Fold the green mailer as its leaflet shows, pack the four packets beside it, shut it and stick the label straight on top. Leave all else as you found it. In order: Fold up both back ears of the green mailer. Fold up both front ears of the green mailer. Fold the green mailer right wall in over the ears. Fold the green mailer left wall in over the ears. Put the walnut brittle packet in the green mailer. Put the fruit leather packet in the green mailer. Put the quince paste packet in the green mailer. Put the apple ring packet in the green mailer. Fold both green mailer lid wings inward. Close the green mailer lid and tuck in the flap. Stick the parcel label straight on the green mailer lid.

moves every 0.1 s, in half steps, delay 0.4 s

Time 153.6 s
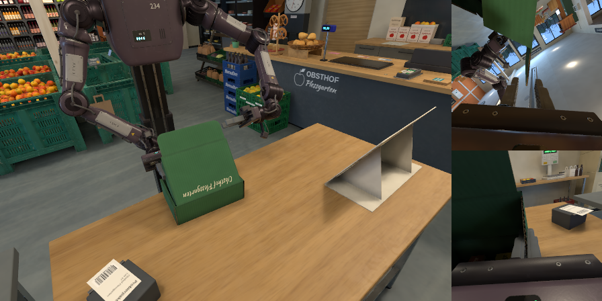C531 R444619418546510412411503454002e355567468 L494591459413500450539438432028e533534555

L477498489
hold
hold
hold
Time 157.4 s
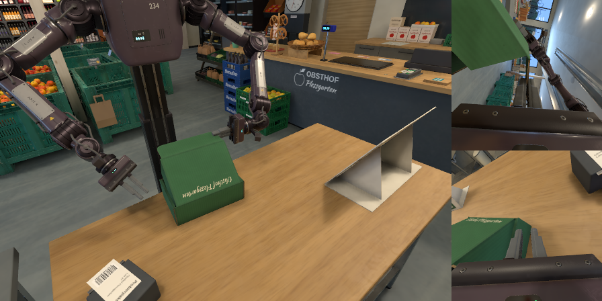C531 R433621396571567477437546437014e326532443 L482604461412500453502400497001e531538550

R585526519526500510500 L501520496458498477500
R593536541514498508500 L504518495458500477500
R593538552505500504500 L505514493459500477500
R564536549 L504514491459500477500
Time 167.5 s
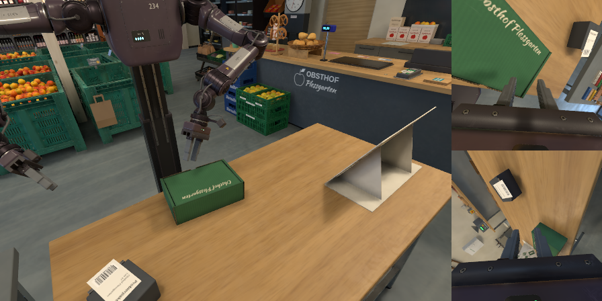C531 R370602388576559472471569566025e306499455 L464612431472584454454446429035e528533522

R500498504 L534472479495544468500
L535472477494542465500
L534470479494542465500
L535470477495544468500
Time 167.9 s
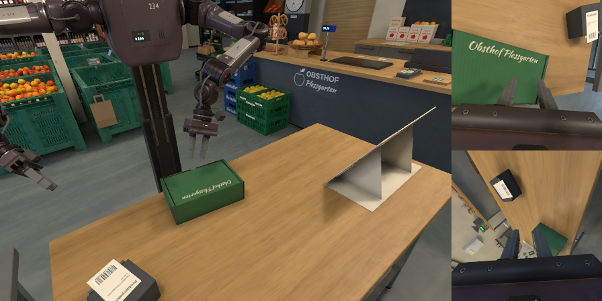C531 R370603388576559472471569566025e305499455 L471606426480589459421461453035e527524514

L535472477495544468500
L532472478495540468500e487462473
L520482488497524480500e490472481
hold
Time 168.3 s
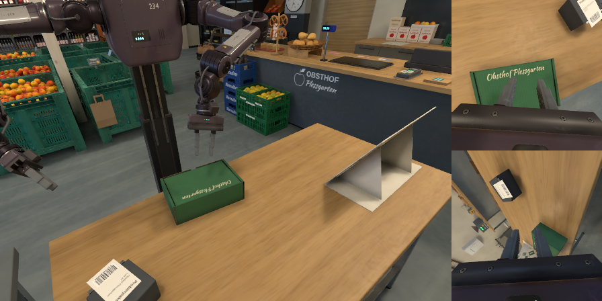C531 R370603388576559472471569566025e305499455 L478600420490591460403482484035e526515508

hold
hold
hold
hold
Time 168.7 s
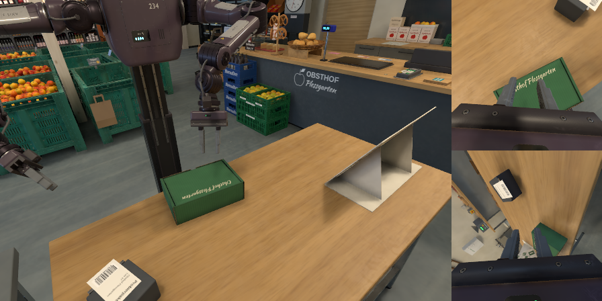C531 R370603388576559472471569566025e305499455 L483596416497591460400500508035e525508504

R501498503 L504498506
R503498503
hold
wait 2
B500499501
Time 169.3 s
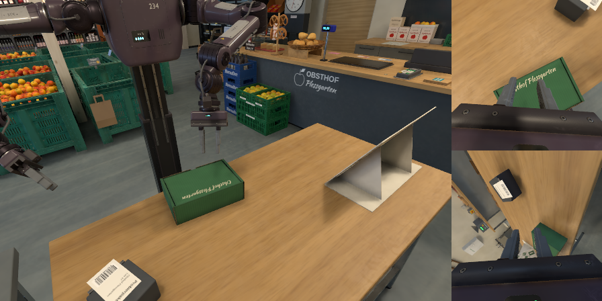C531 R370603388576559472470569566025e305499455 L484596416497591460400500508035e525508504

B499494507
B499486516
B498477526
B497469535
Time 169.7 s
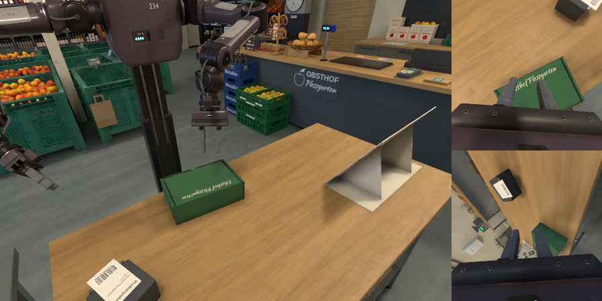C531 R370603388576559472470569566025e305499455 L484595417497591460400500507035e525507504

B497462543
B497456549
B497451555
B497448559
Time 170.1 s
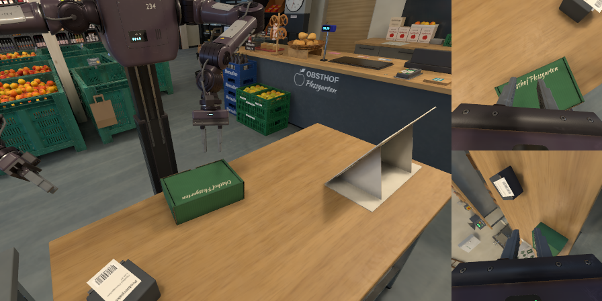C531 R373602383577559477466569564025e304499448 L485596418499591459400500501035e521507507

B497447561
R501498503 B497447561
B498448559
B498450556
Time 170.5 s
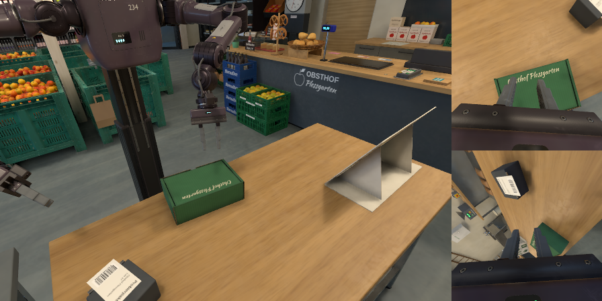C531 R379603370580559489457569558025e302499425 L484595422506591460401500486035e508507515

B497454552
B497459546
B497466539
B498474530
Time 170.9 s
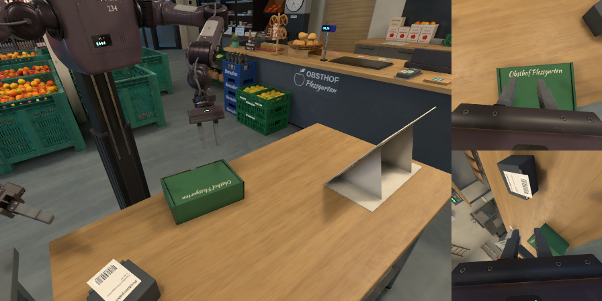C531 R391603355581559504447569549025e304500395 L484595427513591462405500467035e490508523

B499482521
B499491511
hold
hold
